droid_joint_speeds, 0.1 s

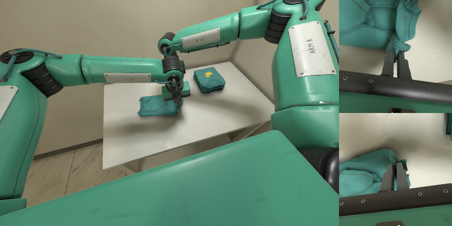R joints 109 32 -120 96 -72 83 69, 579 -196 85, -17 -16 -97, -20 -96 19, 7. L joints 94 2 -97 100 -95 72 -91, 462 -169 83, 9 -21 -97, -19 -96 19, 7. Torso joints 531. Camera 124 -22 531, 54 -16 -82, -29 -96 0

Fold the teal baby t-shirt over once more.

[0.06, -0.25, 0.01, -0.13, 0.07, 0.21, 0.11, 0.94, 0.00, 0.28, 0.11, 0.23, -0.01, -0.13, -0.03, 0.94, 0.000]
